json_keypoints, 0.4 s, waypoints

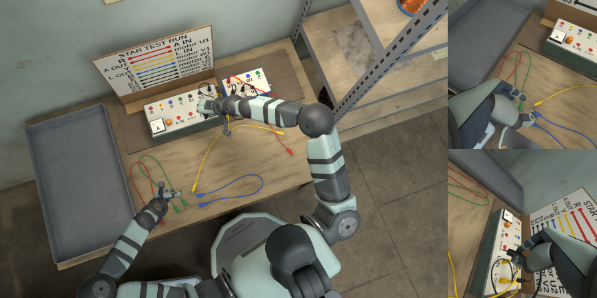R 607 -96 1044, 10 -7 -99, 73 68 3, 2, tips 12 30 104, 13 51 105, 5 38 53, -8 36 47. L 428 150 1010, -7 -75 -65, -56 -51 65, 18, tips 12 -18 104, 13 -61 105, 6 -36 62, -8 -34 55. Base. Camera 206 81 2268, 20 -13 -97, -54 -84 0
{"right": {"points": [594.9, -88.0, 1162.8, 599.0, -103.3, 1043.3, 614.8, -88.7, 1043.9], "thumb": [12.5, 30.1, 103.7], "index": [13.1, 50.8, 104.9], "middle": [5.3, 37.6, 52.9], "ring": [-8.2, 35.9, 46.9]}, "left": {"points": [436.4, 240.3, 1088.3, 417.6, 140.2, 1022.0, 438.8, 159.5, 997.6], "thumb": [12.3, -18.1, 104.2], "index": [12.6, -60.8, 104.9], "middle": [5.6, -36.1, 62.1], "ring": [-8.4, -33.9, 55.2]}, "base": [0.0, 0.0, 0.000]}

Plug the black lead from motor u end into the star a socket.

{"right": {"points": [660.4, -64.4, 1160.2, 688.5, -104.2, 1050.1, 702.8, -90.2, 1050.5], "thumb": [14.0, 45.4, 98.1], "index": [15.8, 36.8, 99.4], "middle": [5.3, 37.5, 53.3], "ring": [-8.2, 36.0, 46.8]}, "left": {"points": [436.1, 240.6, 1088.6, 417.3, 140.5, 1022.4, 438.6, 159.8, 997.9], "thumb": [12.5, -18.1, 104.2], "index": [12.5, -61.0, 104.9], "middle": [5.6, -36.1, 62.2], "ring": [-8.4, -33.5, 54.7]}}
